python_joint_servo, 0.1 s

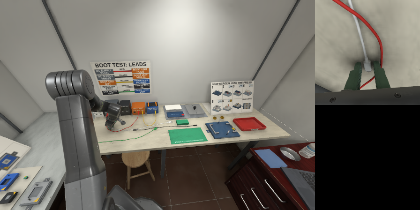R joints 42 49 79 31 42 -79, 501 -366 15, 39 11 -91, -27 96 0, 22. Torso joints 460. Base. Camera -122 -76 666, 42 -68 -60, -85 -53 0
arm.servo_j([0.730, 0.857, 1.386, 0.540, 0.738, -1.373])
arm.gripper.move(0.022)
torso.move(0.460)
base.move(0.000, 0.000, 0.000)

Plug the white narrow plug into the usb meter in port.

arm.servo_j([0.731, 0.857, 1.385, 0.539, 0.741, -1.373])
arm.gripper.move(0.000)
